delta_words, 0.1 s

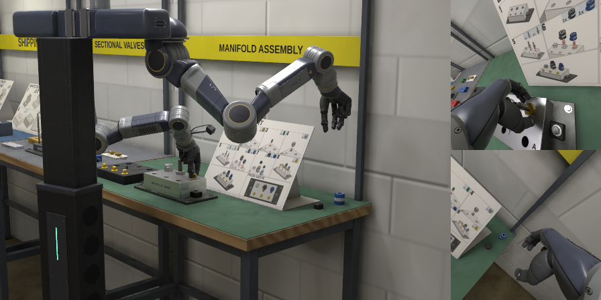R 323 280 1915, 0 100 0, 62 0 78, 49, tips 15 15 124, 24 79 125, 6 79 125, -10 40 66, -21 39 60. L -114 487 2193, 1 100 0, -19 0 -98, 35, tips 15 -22 124, 24 -72 125, 7 -72 125, -10 -40 66, -22 -39 60. Base. Camera 571, 0 18 98, 100 0 0

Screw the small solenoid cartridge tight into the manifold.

R near 1t500500500i500500500m500500500r500500500l500500499 L right 1 near 1 ccw 25 tipleft 1 close 6t500497500i500503500m500504500r500500500l500500500 B500500500
